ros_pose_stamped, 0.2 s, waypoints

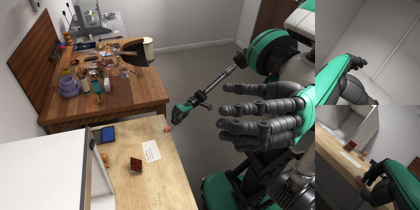R 405 -288 19, 59 26 -77, 70 31 64, 14, tips 15 32 124, 24 61 125, 6 62 125, -10 40 66, -21 39 59. L 499 266 660, 86 -50 -11, -50 -81 -31, 96, tips 15 12 123, 21 -106 124, 4 -106 125, -13 -107 122, -28 -104 102. Camera 645 467 854, -13 -74 -66, -97 22 -5
right_pose: {position: {x: 0.4054, y: -0.2878, z: 0.0191}, orientation: {x: 0.511, y: 0.789, z: 0.286, w: 0.187}}
right_gripper: {position: 0.0140}
right_thumb: {thumb_x: 0.0146, thumb_y: 0.0323, thumb_z: 0.1240}
right_index: {index_x: 0.0238, index_y: 0.0609, index_z: 0.1251}
right_middle: {middle_x: 0.0064, middle_y: 0.0616, middle_z: 0.1253}
right_ring: {ring_x: -0.0102, ring_y: 0.0399, ring_z: 0.0658}
right_little: {little_x: -0.0212, little_y: 0.0393, little_z: 0.0595}
left_pose: {position: {x: 0.4987, y: 0.2662, z: 0.6595}, orientation: {x: 0.679, y: -0.304, z: 0.665, w: 0.069}}
left_gripper: {position: 0.0960}
left_thumb: {thumb_x: 0.0150, thumb_y: 0.0120, thumb_z: 0.1231}
left_index: {index_x: 0.0211, index_y: -0.1057, index_z: 0.1242}
left_middle: {middle_x: 0.0040, middle_y: -0.1062, middle_z: 0.1253}
left_ring: {ring_x: -0.0126, ring_y: -0.1069, ring_z: 0.1215}
left_little: {little_x: -0.0281, little_y: -0.1044, little_z: 0.1022}

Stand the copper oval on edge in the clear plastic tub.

right_pose: {position: {x: 0.4130, y: -0.2862, z: 0.0118}, orientation: {x: 0.497, y: 0.798, z: 0.290, w: 0.182}}
right_gripper: {position: 0.0282}
right_thumb: {thumb_x: 0.0146, thumb_y: 0.0249, thumb_z: 0.1239}
right_index: {index_x: 0.0238, index_y: 0.0681, index_z: 0.1251}
right_middle: {middle_x: 0.0065, middle_y: 0.0679, middle_z: 0.1253}
right_ring: {ring_x: -0.0103, ring_y: 0.0398, ring_z: 0.0658}
right_little: {little_x: -0.0215, little_y: 0.0393, little_z: 0.0588}
left_pose: {position: {x: 0.4988, y: 0.2661, z: 0.6595}, orientation: {x: 0.679, y: -0.304, z: 0.665, w: 0.069}}
